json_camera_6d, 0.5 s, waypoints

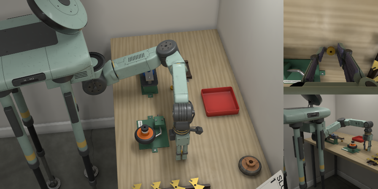R 161 236 1584, 4 69 72, 11 72 -69, 40. Base. Camera 1337, -4 -69 -72
{"arm": {"position": [0.161, 0.236, 1.584], "rotation": [0.993, -0.110, 0.047, 0.111, 0.715, -0.690], "gripper": 0.040}, "base": [0.000, 0.000, 0.000]}

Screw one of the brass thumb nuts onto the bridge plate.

{"arm": {"position": [0.160, 0.237, 1.584], "rotation": [0.993, -0.109, 0.047, 0.112, 0.715, -0.690], "gripper": 0.014}, "base": [0.000, 0.000, 0.000]}
